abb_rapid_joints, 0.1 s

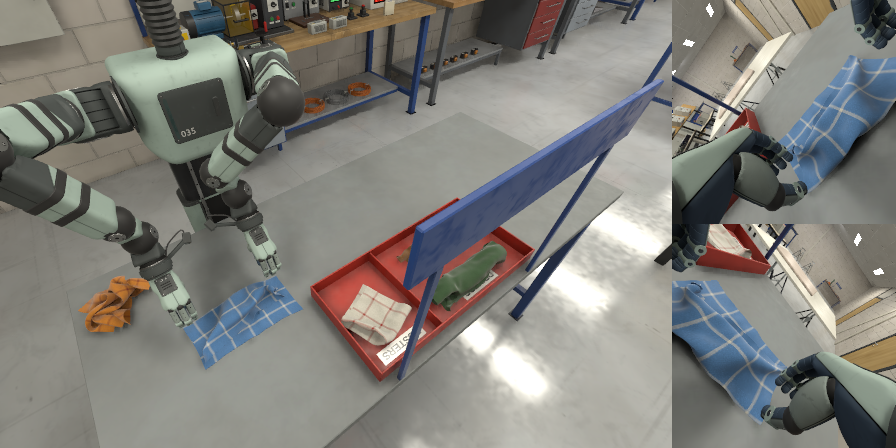R joints 117 27 13 134 11 52 -22, 393 -213 67, 0 -1 -100, 100 4 0, 27, tips 13 20 104, 18 59 105, 4 59 105, -11 60 102. L joints 103 -16 52 115 72 32 45, 379 -14 67, -1 0 -100, -100 -5 1, 28, tips 13 -19 104, 18 -60 105, 3 -59 105, -10 -59 102. Torso joints 835. Base. Camera 922 -155 770, -58 39 -72, 57 82 -1
T_ROB_R: MoveAbsJ [117.1,27.4,12.7,134.0,11.5,51.9,-21.9], vmax, fine, tool0;
T_ROB_R: g_MoveTo 27.1;
T_ROB_R: Set_thumb [12.6,19.5,104.4];
T_ROB_R: Set_index [17.6,59.1,105.1];
T_ROB_R: Set_middle [3.6,59.3,105.1];
T_ROB_R: Set_ring [-10.9,59.9,102.0];
T_ROB_L: MoveAbsJ [103.2,-15.7,51.8,114.9,71.5,32.2,45.3], vmax, fine, tool0;
T_ROB_L: g_MoveTo 27.6;
T_ROB_L: Set_thumb [12.6,-19.2,104.3];
T_ROB_L: Set_index [17.7,-59.5,105.5];
T_ROB_L: Set_middle [3.5,-59.4,104.9];
T_ROB_L: Set_ring [-10.1,-59.2,102.3];
Set_torso [835.4];
Set_base [0.0,0.0,0.0];

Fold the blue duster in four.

T_ROB_R: MoveAbsJ [115.2,27.8,12.4,133.0,9.6,52.7,-24.0], vmax, fine, tool0;
T_ROB_R: Set_thumb [12.7,19.6,104.7];
T_ROB_R: Set_index [17.6,58.5,105.6];
T_ROB_R: Set_middle [3.5,59.2,105.0];
T_ROB_L: MoveAbsJ [101.8,-16.1,50.6,113.7,70.5,33.2,44.4], vmax, fine, tool0;
T_ROB_L: g_MoveTo 27.4;
T_ROB_L: Set_thumb [12.7,-18.9,104.4];
T_ROB_L: Set_middle [3.3,-60.1,105.4];
T_ROB_L: Set_ring [-10.2,-59.2,102.3];
Set_base [0.0,-0.1,0.0];
